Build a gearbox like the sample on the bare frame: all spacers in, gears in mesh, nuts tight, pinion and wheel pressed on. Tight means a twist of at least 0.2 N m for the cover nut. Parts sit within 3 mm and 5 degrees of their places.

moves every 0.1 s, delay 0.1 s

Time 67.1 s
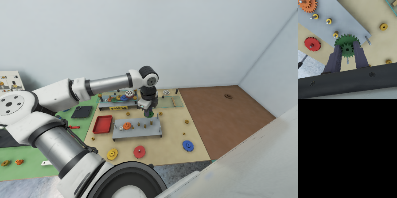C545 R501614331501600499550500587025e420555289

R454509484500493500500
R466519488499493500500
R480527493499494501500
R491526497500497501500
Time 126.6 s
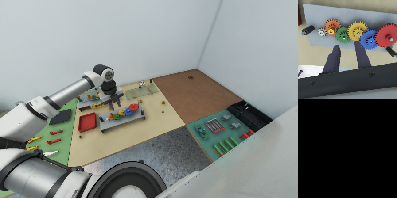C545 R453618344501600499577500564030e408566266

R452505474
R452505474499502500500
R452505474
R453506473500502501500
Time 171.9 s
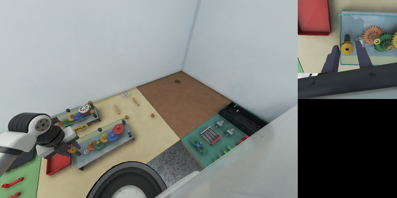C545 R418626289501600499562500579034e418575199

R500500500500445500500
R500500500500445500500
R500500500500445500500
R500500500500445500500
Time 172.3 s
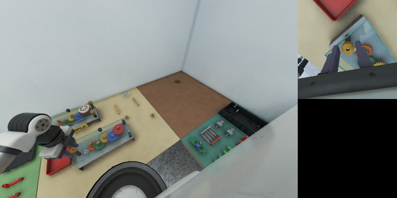C545 R418626289501600499484501599034e419572199

R500500500500445500500
R499500500500445501500
R500500500500445501500
R500500500500445500500
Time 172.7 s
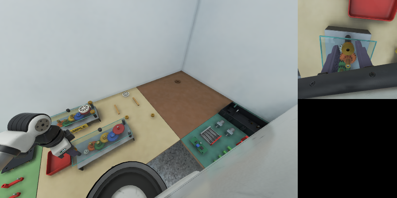C545 R418626289501600499417501556034e420567199

R500500500501445500500
R500499500500445500500
R500499500500445500500e502490501
R500500501500445500500
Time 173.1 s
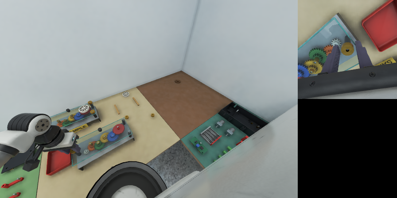C545 R418626289501600500401501487034e421561199

R500500500500445500500
R500500500500445500500
R500500500500444501500
R500500500500445501500
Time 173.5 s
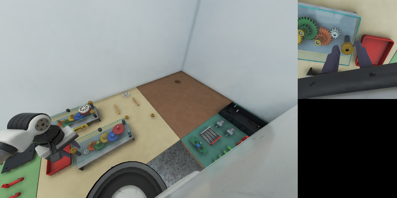C545 R418626289501600500450500413034e422556200

R500500500500445500500e503490501
R500500500500445500500e499504499
R500500500500445500500
R500500500500445500500e502491501
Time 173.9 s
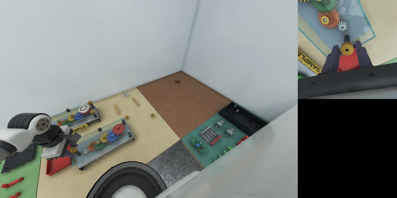C545 R418626289501600499530499405034e423552200

R500500500500445500500
R500500500500449500500e500501499
R500500500500467500500e497512497
hold
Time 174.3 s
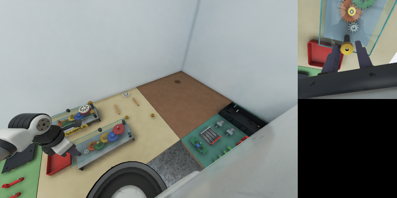C545 R418626289501600499589499455034e423550201

hold
R500500500500500500466
hold
hold
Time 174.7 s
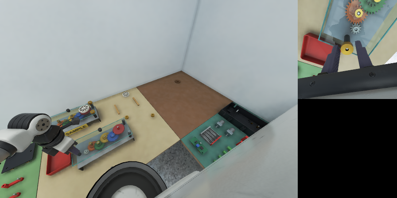C545 R418626289501600500594499465034e423552200

hold
hold
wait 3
R500500500500523500500
R500500500500546500500
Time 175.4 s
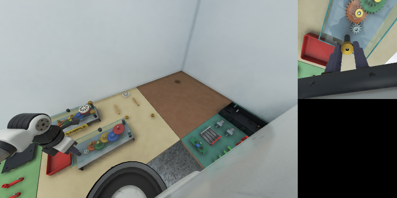C545 R418626289501600500594499465025e423552200

R500500500500555500500
R500500500500555500500
R501500500500555500500
R501500499500555500500e497516498
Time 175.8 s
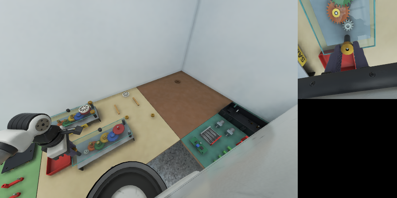C545 R418626289501600500554499416025e422557199

R501500499500555500500
R501500499500555500500
R501500499500555500500
R501500499500555500500
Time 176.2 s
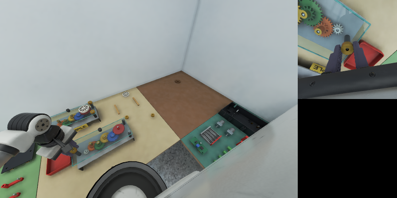C545 R418626289501600500466500406025e420563199

R501500499500555500500e498515499
R501500499500556500500
R501500499500556500500
R501500499499555500500
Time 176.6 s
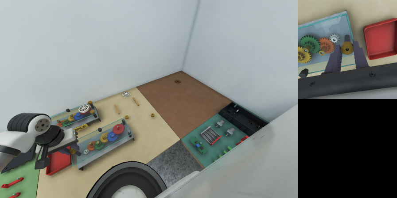C545 R418626289500600500408501461025e419569199

R501500499499555500500
R500500498499555500500
R500500498500555500500
R500500498500555500500e499512502
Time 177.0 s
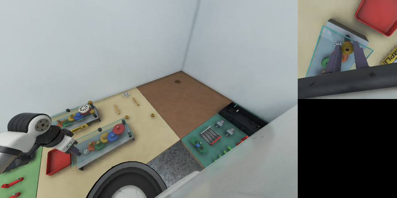C545 R418626289501600500409501541025e419573199

R500500499499555500500
R500500499499555500500
R500500499500555500500
R500500499500555500500
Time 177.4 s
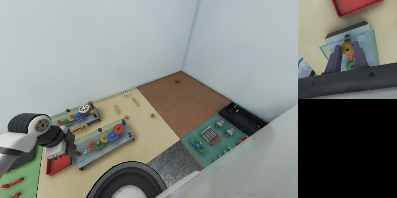C545 R418626289501600500458500591025e418577199

R500500499499556500500
R500500499500556500500
R500500499500555500500e501492499
R500500499500555500500
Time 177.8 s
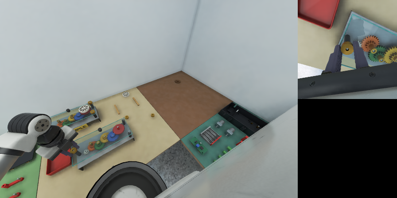C545 R418626289501600500548499588025e418580200

R500500499500555500500
R500500499500551500514
R500500499500532500509
R500500499500512500500
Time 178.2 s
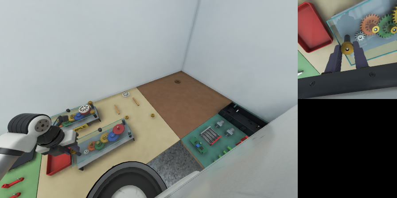C545 R418627289501600500596499527025e418579199

hold
hold
hold
hold
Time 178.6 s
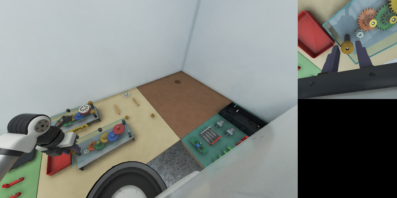C545 R418627289501600500599499516034e418580199

hold
R500499500500477500500
R500499500500455500500
R500500500500446500500
R500501500500445500500
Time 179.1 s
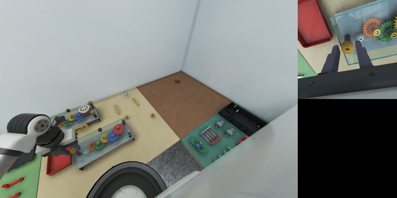C545 R418626289501600500583499556034e418578199

R500500500499445500500
R500500500499445500500
R500500501500445500500
R500500500501445500500
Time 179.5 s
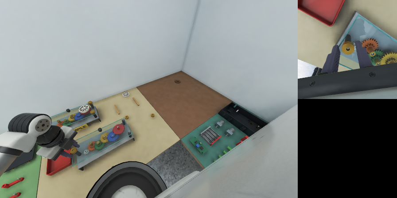C545 R418627289501600499515501599034e418574199

R500500500500445500500
R500500500500444500500
R500500500500444500500
R500500500500445500500
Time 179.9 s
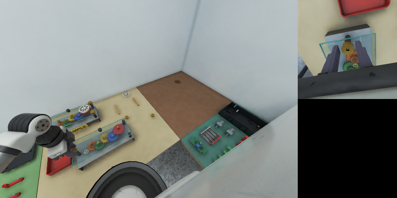C545 R418627289501600500437501578034e419570199

R500499500500445500500
R500499500500445500500
R500500500500445500500
R500500500500445500500
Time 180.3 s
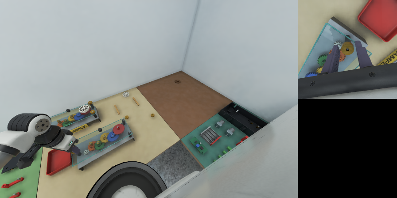C545 R418626289501600500400501507034e420565199

R500500500500445500500
R500500500500445500500
R500500500500445501500
R500500500500445501500
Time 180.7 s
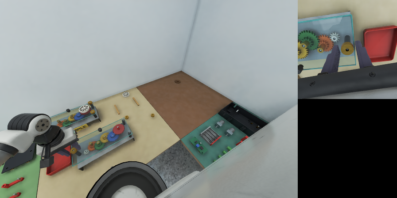C545 R418627289501600500427501432034e421559199

R500500500500445500500
R500499500500445500500
R500500500500445500500e501497500
R500500500500445500500e499506499
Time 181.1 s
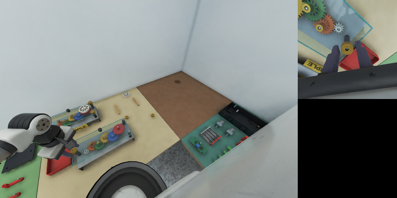C545 R418626289501600499500499400034e423552200

R500500500500445500500
R500500500500445500500e500499500
R500500500500445500500e499503498
R500500500500448500500
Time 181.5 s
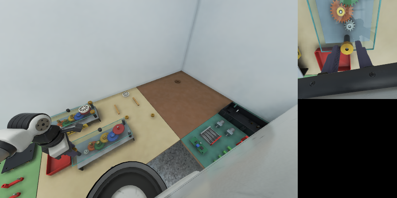C545 R418626289501600500573499432034e423552200

R500500500500467500500e501496502
hold
hold
R500500500500500500466
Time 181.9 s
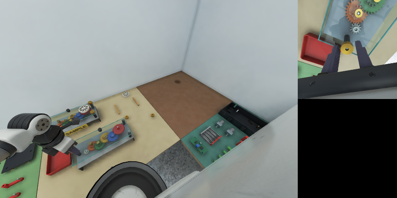C545 R418626289501600500594499465034e423551200

hold
hold
hold
hold
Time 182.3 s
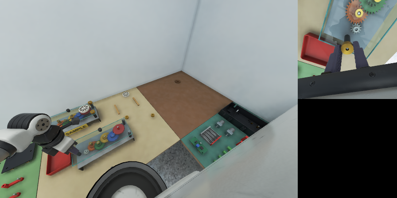C545 R418626289501600500594499465025e423551200

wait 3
R500500500500523500500
R500500500500546500500
R500500500500555500500
R500500500500555500500
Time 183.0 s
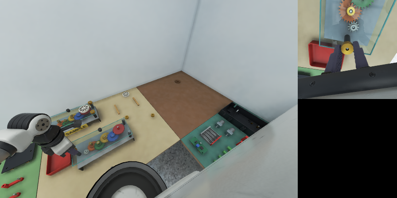C545 R418626289501600500577499437025e422554200

R501500500500555500500e496517498
R501500499500555500500
R501500499500555500500
R501500499500555500500
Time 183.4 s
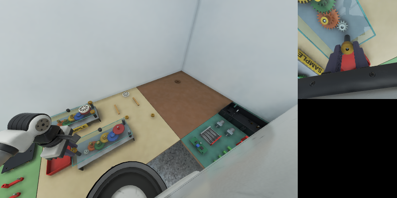C545 R418626289501600500506500400025e421560199

R501500499500555500500
R501500499500555500500
R501500499500555500500e498515499
R501500499500555500500
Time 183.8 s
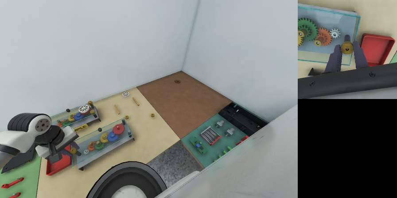C545 R418626289501600500431500427025e420565199

R501500499499556500500
R501500499499556500500
R500500499499555500500
R500500498500555500500
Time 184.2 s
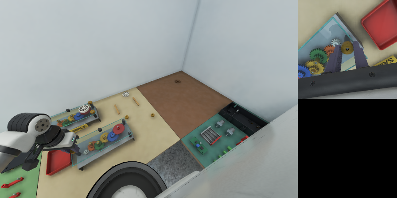C545 R418626289501600500400501491025e419570199

R500500498500555500500
R500500499499555500500e498511500
R500500499499555500500
R500500499499555500500
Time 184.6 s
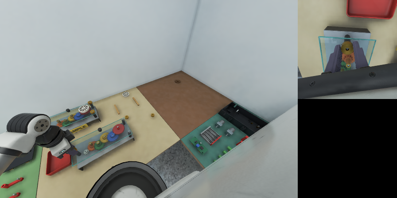C545 R418626289501600500433500574025e419575199

R500500499500555500500
R500500499500555500500
R500500499500555500500
R500500499500555500500
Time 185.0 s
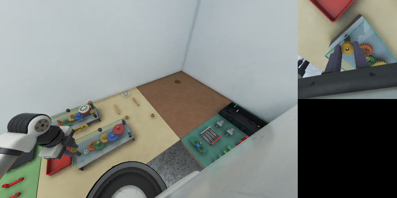C545 R418626289501600500508500600025e418578199

R500500499500556500500e501492499
R500500499500556500500
R500500499500555500500
R500500499500551500515
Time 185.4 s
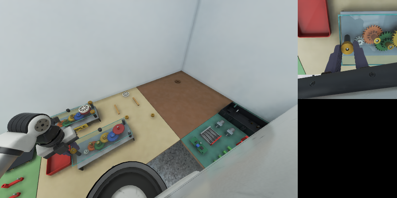C545 R418626289501600500572499569025e418578199

R500500499500532500509
R500500499500512500500
hold
hold
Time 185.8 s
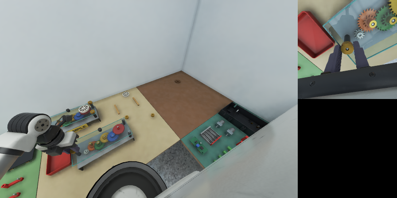C545 R418626289501600499599499516033e418579200

hold
hold
hold
R500500500500477500500
R500500500500454500500
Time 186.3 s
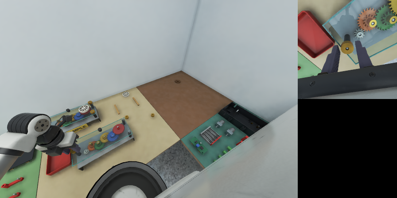C545 R418626289501600500599499516034e418579200

R500500500500445500500
R500500500500445500500
R500500500500445500500
R500500500500445500500
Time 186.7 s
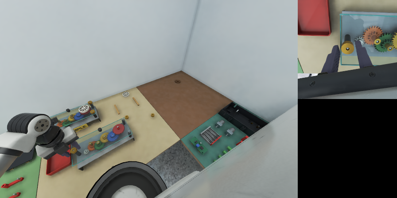C545 R418626289501600500562500579034e418576199

R500499500500445500500
R500499500500445500500
R500500500500445500500
R500500501500445500500
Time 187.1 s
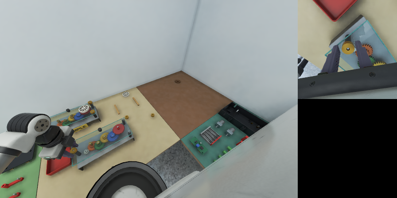C545 R418626289501600500494500600034e419571199

R500500500500445500500
R500500500500445500500
R500500500500445500500
R500500500500445500500
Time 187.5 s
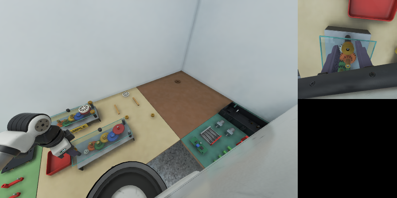C545 R418626289501600499417501556034e420567199

R500500500500445500500
R500500500500445500500
R500500500500445500500
R500499500500445500500
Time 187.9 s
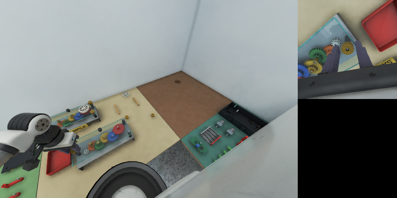C545 R418626289501600499403501477034e421561199

R500499500500445501500
R500500500500445501500
R500500500500445500500e503488502
R500500500500445500500
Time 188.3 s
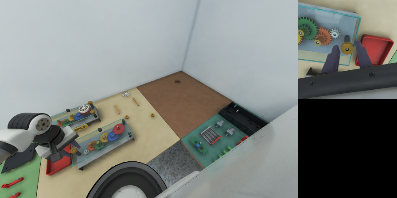C545 R418626289501600499451500413034e422554200

R500500500500445500500e500501499
R500500500500445500500e499504499
R500500500500444500500
R500500500500445500500e500500499
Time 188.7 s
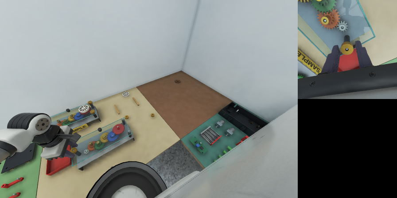C545 R418626289501600499530499405034e423553200

R500500500500445500500e499504498
R500500500500448500500
R500500500500468500500
R500500500500489500500
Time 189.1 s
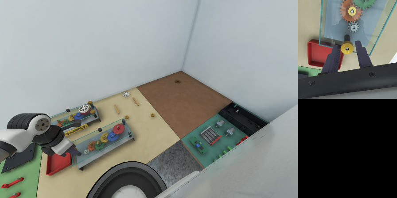C545 R418626289501600500590499456034e423551200

R500500500500498500500
R500500500500500500466
hold
hold
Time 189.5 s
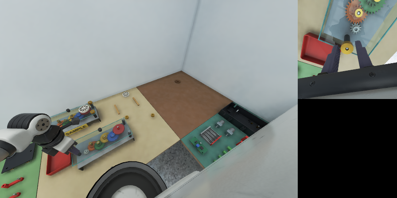C545 R418626289501600500594499465034e424550201

hold
hold
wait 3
R500500500500523500500e497510499
R500500500500546500500
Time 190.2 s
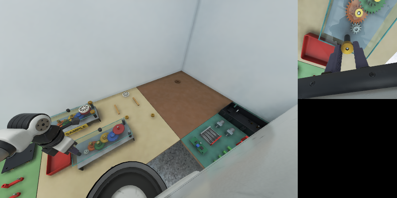C545 R418626289501600500594499465025e424550200

R501500500500554500500
R501500500500555500500
R501500500500555500500
R501500499500555500500e497516498
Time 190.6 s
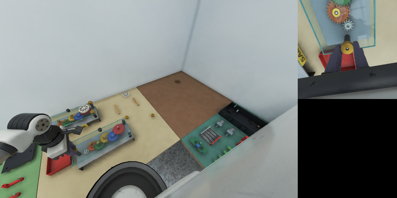C545 R418626289501600500546499411025e422556199

R501500499500555500500
R501500499500555500500
R501500499500555500500
R501500499500555500500
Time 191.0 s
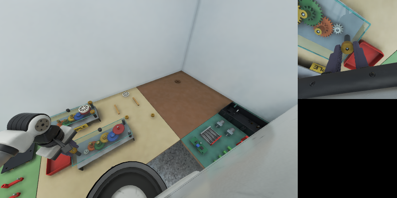C545 R418626289501600500466500406025e421562199

R501500499499555500500e497514499
R501500499499556500500
R501500499499556500500
R501500498499555500500
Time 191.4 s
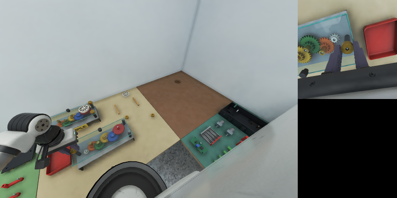C545 R418626289501600500413501452025e419568199

R501500498499555500500
R500500498499555500500
R500500498499555500500e498512501
R500500498500555500500
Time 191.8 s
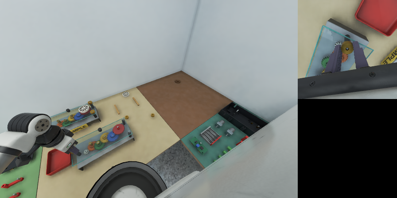C545 R418626289501600500409501541025e419572199

R500500498500555500500
R500500498499555500500
R500500499499555500500
R500500499500555500500
